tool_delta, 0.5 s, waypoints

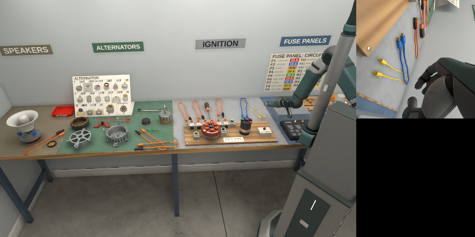R 636 926 1429, 24 63 74, -94 -3 34, 10, tips 17 29 106, 18 65 107, 6 44 74. Base. Camera 1895, -1 58 81, 100 2 0

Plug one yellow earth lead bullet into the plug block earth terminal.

R562557533490493489501t500499499i499500500m500500500 B500500500
